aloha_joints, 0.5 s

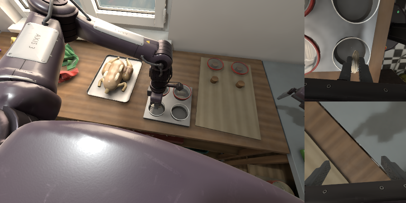R joints 98 61 -118 71 -59 0 131, 580 -500 122, 25 -13 -96, -48 -88 0, 110. L joints 94 28 -115 104 -67 7 83, 392 97 80, -16 -3 -99, -98 -14 17, 14. Torso joints 749. Base. Camera 117 20 660, 44 16 -88, 34 -94 0
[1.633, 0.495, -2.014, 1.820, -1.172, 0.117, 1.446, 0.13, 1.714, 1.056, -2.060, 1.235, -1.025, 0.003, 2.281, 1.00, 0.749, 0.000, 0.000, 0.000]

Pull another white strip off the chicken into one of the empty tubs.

[1.570, 0.467, -2.059, 1.784, -1.113, 0.065, 1.435, 0.08, 1.709, 1.054, -2.062, 1.231, -1.019, 0.004, 2.282, 1.00, 0.751, 0.000, 0.000, 0.000]
